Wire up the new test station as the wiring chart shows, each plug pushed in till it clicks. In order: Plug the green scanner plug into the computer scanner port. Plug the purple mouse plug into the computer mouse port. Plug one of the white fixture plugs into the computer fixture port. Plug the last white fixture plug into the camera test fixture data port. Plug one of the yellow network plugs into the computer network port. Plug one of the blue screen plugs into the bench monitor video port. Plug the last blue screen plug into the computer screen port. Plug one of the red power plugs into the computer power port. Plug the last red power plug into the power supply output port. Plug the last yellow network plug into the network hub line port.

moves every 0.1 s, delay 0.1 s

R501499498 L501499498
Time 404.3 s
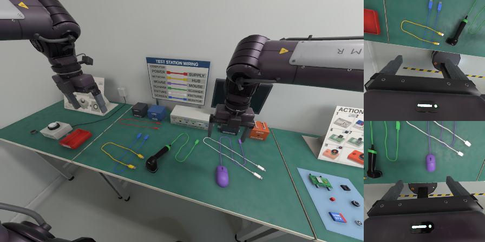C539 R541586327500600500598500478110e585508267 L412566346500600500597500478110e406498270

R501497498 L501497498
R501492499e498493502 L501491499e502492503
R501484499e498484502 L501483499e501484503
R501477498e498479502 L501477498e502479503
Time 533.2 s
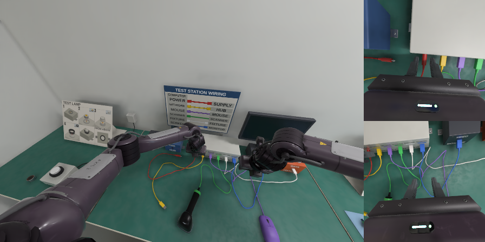C539 R573635323508594534598500478036e620546252 L521667366507594534598500479028e448584312

L480480488499508500500e474489504
L478482492499515501500
L478487496498521502500
L481491499498524502500
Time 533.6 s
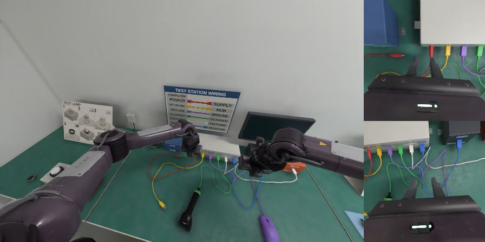C539 R573635323508594534598500478036e620546253 L513659363512594531593501463028e435580313

L483493502498525502500
L483494502499526502500
L482495503499526502500
L481495504499526503500
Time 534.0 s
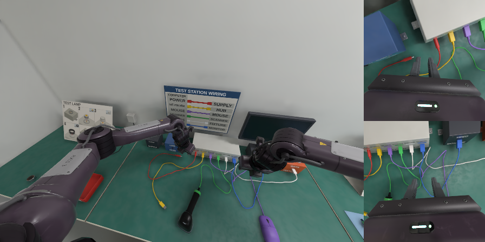C539 R573635323508594534598500478036e620546252 L505657363519595523572503431018e427576313

L482496505500526503500
L482497505500525502500
L482498505500525502500e499488503
L482498505500526503500
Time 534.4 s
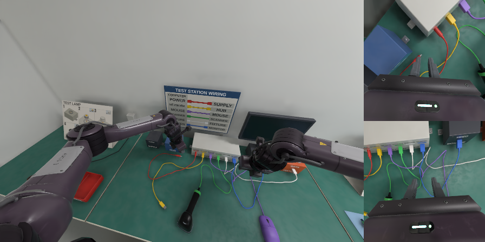C539 R573635323508594534598500478036e620546252 L498656366523596514540504408018e423571313

L483499505501526503500
L484503505501525503500
L486508505501525502500
L490511504501524502500
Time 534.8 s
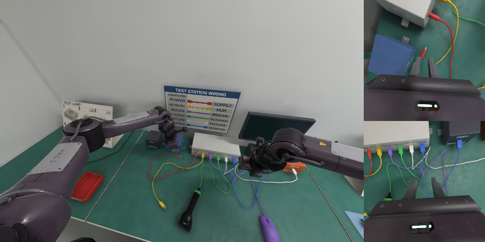C539 R573635323508594534598500478036e620546252 L491657369522597506501506400018e425568314

L495516502501516502500
L501518500501507501500
L501512499
hold
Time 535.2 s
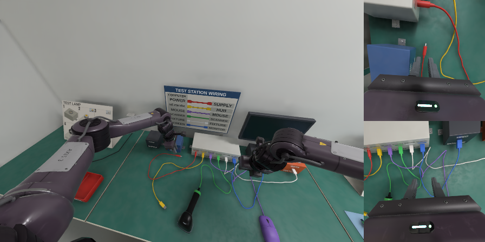C539 R573636323508594534598500478036e620546252 L489664370521598503481507402018e429570315

hold
hold
L505514498500503499500
L510528497500506499500
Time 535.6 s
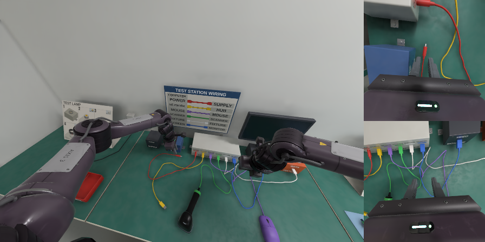C539 R573635323508594534598500478036e620546252 L490665370522598503481507402018e430571315

L509530497500505500500
L506521499
L502511498
L499502498
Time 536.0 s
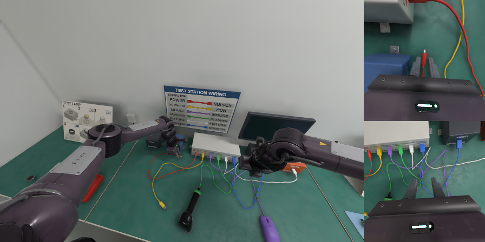C539 R573636323508594534598500478036e620546252 L493676370522597501475507403018e436577314

hold
L499499499500500500482
hold
hold
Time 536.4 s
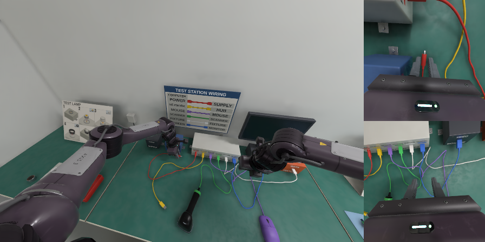C539 R573635323508594534598500478036e620546252 L493676370522597501475507403018e437577314

hold
hold
hold
hold
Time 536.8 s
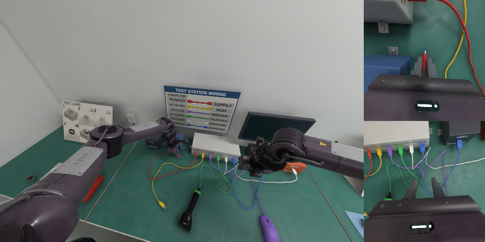C539 R573635323508594534598500478036e620546252 L493676370522598501475507403010e437577314

hold
L496488495
L493476492500499500500
L490468491500494500500
L489466490499487500500e476485498
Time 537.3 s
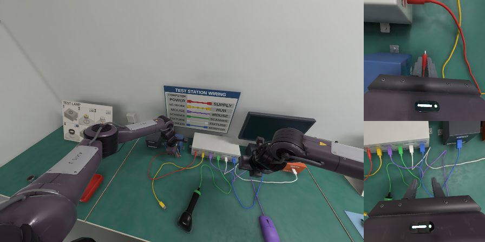C539 R573636323508594534598500478036e620546252 L491670368522598502477507403010e428573314

L487469491499481499500
L484474493499478500500
L479479496498476500500
L474484499498476500500
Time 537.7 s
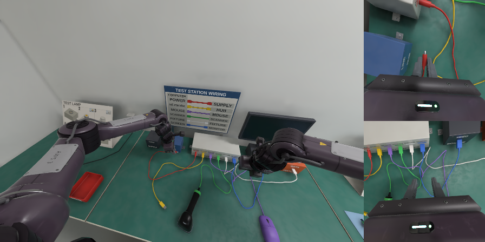C539 R573635323508594534598500478036e620546252 L485657365521598508507506400010e416569311

L471491501499476500500
L470497502499476499500
L469501504499476499500
L469502505499476499500
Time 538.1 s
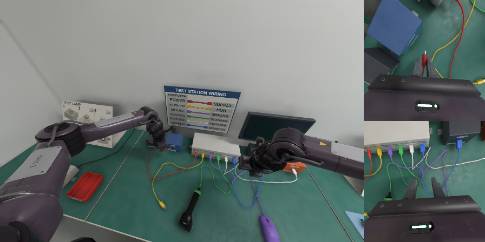C539 R573635323508594534598500478036e620546252 L472654366518598513543504410010e407569306

L470503505499476500500
L470503505499476500500e492500495
L470503506499476499500e492499495
L470504506499476499500
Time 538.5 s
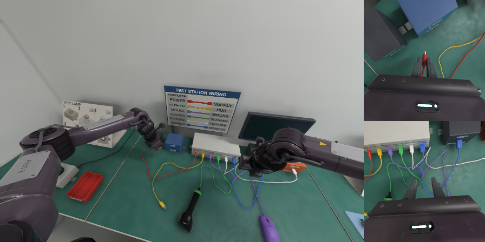C539 R573635323508594534598500478036e620546252 L459656369513598517573502431010e402569303

L472507507500476499500
L474510508500476499500
L480515511500476499500
L486520513500478500500
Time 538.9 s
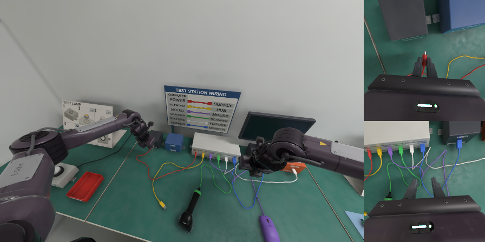C539 R573635323508594534598500478036e620546253 L447660373508598520593500462010e400572301

L495519512500487500500
L500516509500496500500
L501508504
hold
